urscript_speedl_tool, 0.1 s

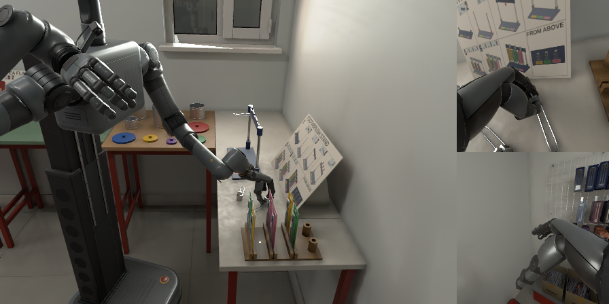R -180 195 561, 75 65 -11, 21 -39 -90, 96, tips 17 -13 122, 29 106 123, 6 107 125, -18 107 121. L 169 744 1011, 17 96 -23, -82 0 -58, 15, tips 17 -30 123, 25 -60 124, 6 -62 125, -13 -40 67. Base. Camera 772, 1 47 88, 100 -3 0

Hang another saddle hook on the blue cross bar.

speedl(in_tool([0.000, 0.000, 0.000, 0.00, 0.00, 0.00]), a=5) # right
rq_move(0) # right
set_thumb([0.000, 0.000, 0.000]) # right
set_index([0.000, 0.000, 0.000]) # right
set_middle([0.000, 0.000, 0.000]) # right
set_ring([0.000, 0.000, 0.000]) # right
speedl(in_tool([0.000, -0.004, 0.008, 0.00, 0.00, 0.00]), a=5) # left
rq_move(235) # left
set_thumb([0.000, -0.014, 0.000]) # left
set_index([-0.001, 0.015, -0.001]) # left
set_middle([0.000, 0.017, 0.000]) # left
set_ring([0.000, 0.000, 0.000]) # left
set_base([0.000, 0.000, 0.00])
